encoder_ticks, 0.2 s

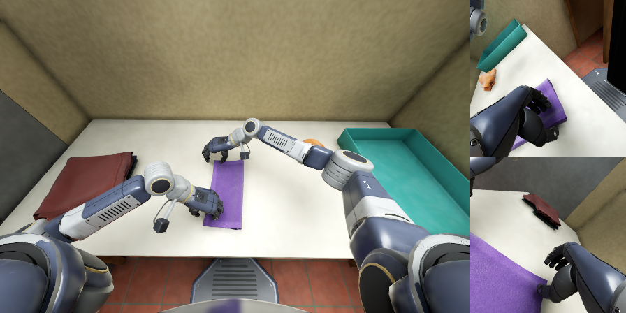R joints 14 66 -84 59 111 -50 -63, 528 90 58, 0 24 -97, 2 97 24, 42, tips 15 18 125, 21 75 125, 4 75 125, -13 76 122, -28 78 109. L joints 66 56 -102 123 72 -74 -35, 290 102 57, -1 12 -99, 4 99 12, 42, tips 15 -19 124, 21 -75 126, 4 -75 125, -12 -76 122, -28 -77 109. Torso joints 564. Base. Head 0 52. Camera 109 1 619, 62 0 -79, 0 -100 0
2209,2802,1092,2721,3308,1474,1335,42,15,18,125,21,75,125,4,75,125,-13,76,122,-28,78,109,2796,2682,883,3443,2867,1203,1649,42,15,-19,124,21,-75,126,4,-75,125,-12,-76,122,-28,-77,109,564,0,0,2048,2049,2636

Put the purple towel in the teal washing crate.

2185,2837,1060,2716,3272,1467,1401,42,15,18,125,21,75,125,4,75,125,-13,76,121,-28,78,109,2852,2663,864,3426,2906,1234,1567,41,15,-19,124,21,-76,126,4,-76,126,-12,-75,122,-28,-78,109,564,0,0,2048,2049,2636
